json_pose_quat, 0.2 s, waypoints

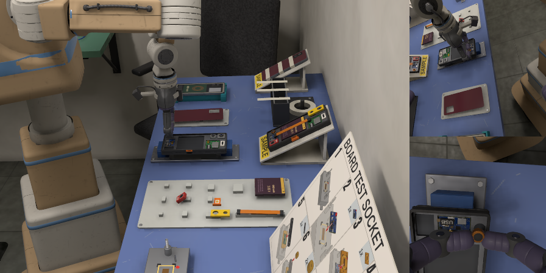R 298 -210 50, 0 0 -100, 38 92 0, 5, tips 0 -11 130, 0 11 130. L 297 67 301, -10 -74 -67, -83 43 -35, 126, tips 0 75 146, 0 -74 147. Base. Camera -22 -1456 800, 27 81 -51, 93 -35 -6
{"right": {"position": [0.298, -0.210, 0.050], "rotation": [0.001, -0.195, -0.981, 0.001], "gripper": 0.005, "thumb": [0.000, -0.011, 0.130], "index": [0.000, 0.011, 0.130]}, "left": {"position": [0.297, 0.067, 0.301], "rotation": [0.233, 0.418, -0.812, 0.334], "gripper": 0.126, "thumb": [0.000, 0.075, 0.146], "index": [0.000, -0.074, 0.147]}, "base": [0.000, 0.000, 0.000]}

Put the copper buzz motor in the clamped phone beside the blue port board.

{"right": {"position": [0.300, -0.206, 0.047], "rotation": [0.002, -0.205, -0.979, 0.001], "gripper": 0.000, "thumb": [0.000, -0.008, 0.127], "index": [0.000, 0.004, 0.127]}, "left": {"rotation": [0.233, 0.417, -0.812, 0.335]}, "base": [0.000, 0.000, 0.001]}
